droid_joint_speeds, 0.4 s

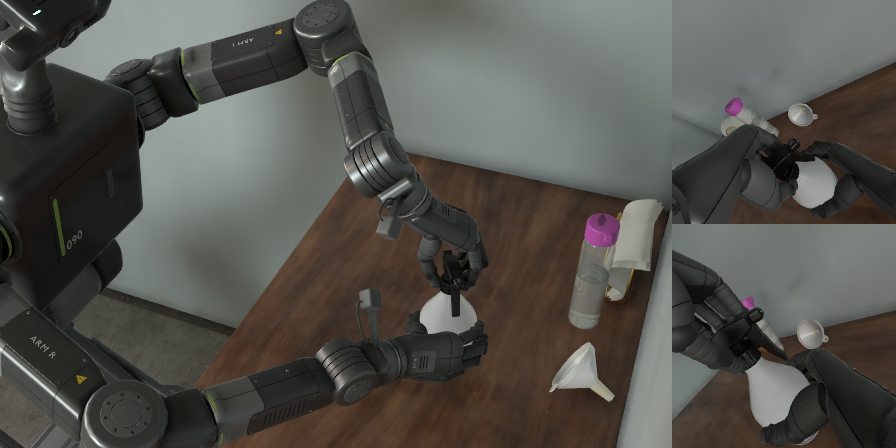R joints 78 14 -89 68 -100 7 -112, 625 146 66, -10 92 -39, 99 11 0, 80, tips 16 0 125, 21 94 126, 4 94 126, -13 92 122, -27 92 108. L joints 117 29 -108 90 69 -75 85, 623 147 157, 0 0 -100, -94 -34 0, 24, tips 16 -29 124, 21 -69 125, 4 -68 125, -12 -62 122, -27 -64 110. Torso joints 187. Camera 864 -711 990, -34 69 -63, 91 41 -4

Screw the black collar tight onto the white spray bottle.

[0.00, 0.00, 0.01, 0.00, -0.01, 0.00, 0.01, 0.33, 0.000, 0.000, 0.000, 0.000, 0.000, 0.000, 0.000, 0.000, 0.000, 0.000, 0.000, 0.000, 0.000, 0.000, 0.000, -0.19, 0.37, 0.25, -0.11, 0.69, 0.82, -2.25, 0.90, 0.000, 0.000, 0.000, 0.000, 0.000, 0.000, 0.000, 0.000, 0.000, 0.000, 0.000, 0.000, 0.000, 0.000, 0.000, -0.001]
